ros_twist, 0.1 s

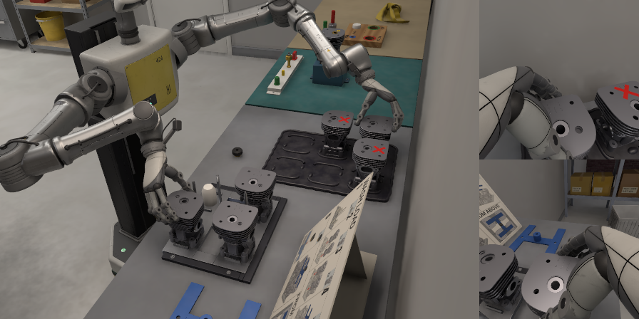R 563 -383 136, 58 13 -80, 20 -98 -1, 91, tips 10 -2 134, 25 104 136, 7 105 135, -11 105 131. L 863 222 128, 11 -55 -83, -98 -22 1, 98, tips 9 11 133, 25 -104 136, 7 -102 136, -11 -102 132. Base. Camera 1187 -965 885, -48 65 -59, 83 55 -6

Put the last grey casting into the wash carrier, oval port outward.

right_twist: {linear: {x: -0.002, y: 0.000, z: -0.011}, angular: {x: 0.00, y: 0.00, z: 0.00}}
right_gripper: {position: 0.076}
right_thumb: {thumb_x: 0.000, thumb_y: 0.000, thumb_z: 0.000}
right_index: {index_x: 0.000, index_y: 0.000, index_z: 0.000}
right_middle: {middle_x: 0.000, middle_y: 0.000, middle_z: 0.000}
right_ring: {ring_x: 0.000, ring_y: 0.000, ring_z: 0.000}
left_twist: {linear: {x: 0.000, y: 0.000, z: 0.000}, angular: {x: 0.00, y: 0.00, z: 0.00}}
left_gripper: {position: 0.077}
left_thumb: {thumb_x: 0.010, thumb_y: -0.151, thumb_z: -0.009}
left_index: {index_x: -0.004, index_y: 0.099, index_z: 0.004}
left_middle: {middle_x: 0.000, middle_y: 0.033, middle_z: 0.000}
left_ring: {ring_x: 0.000, ring_y: 0.018, ring_z: -0.001}
cmd_vel: {linear: {x: 0.000, y: 0.000}, angular: {z: 0.00}}
